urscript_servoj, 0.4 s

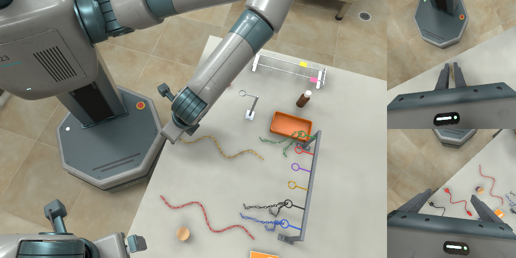R joints 103 4 -87 72 -79 98 -111, 640 63 177, 0 0 -100, 0 100 0, 128. L joints -43 125 28 138 109 -57 91, 352 297 24, -21 -13 -97, -53 85 0, 15. Torso joints 508. Camera 678 240 797, -38 13 -92, 35 94 -1
servoj([1.8055, 0.0708, -1.5135, 1.2557, -1.3710, 1.7115, -1.9347]) # right
rq_move(0) # right
servoj([-0.7435, 2.1747, 0.4847, 2.4140, 1.9088, -0.9994, 1.5893]) # left
rq_move(226) # left
set_torso([0.508])

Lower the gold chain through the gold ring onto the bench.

servoj([-0.7651, 2.1793, 0.4777, 2.4156, 1.8829, -0.9779, 1.6004]) # left
